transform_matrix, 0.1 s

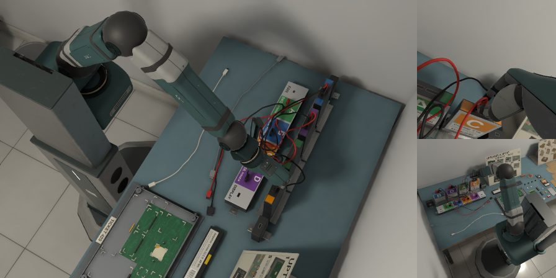R 64 -632 175, 14 -9 -99, -21 -98 6, 0, tips 13 38 124, 17 55 126, 7 45 62. Base. Camera -412 -782 1431, 35 28 -89, 49 -87 -7
matrix: 0.968 -0.211 0.136 0.064 -0.200 -0.976 -0.091 -0.632 0.152 0.061 -0.987 0.175; gripper: 0.000; thumb: 0.013 0.038 0.124; index: 0.017 0.055 0.126; middle: 0.007 0.045 0.062
base: 0.000 0.000 0.000

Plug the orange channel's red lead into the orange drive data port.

matrix: 0.968 -0.212 0.136 0.065 -0.201 -0.976 -0.089 -0.632 0.151 0.059 -0.987 0.171; thumb: 0.017 0.051 0.120; index: 0.019 0.041 0.121
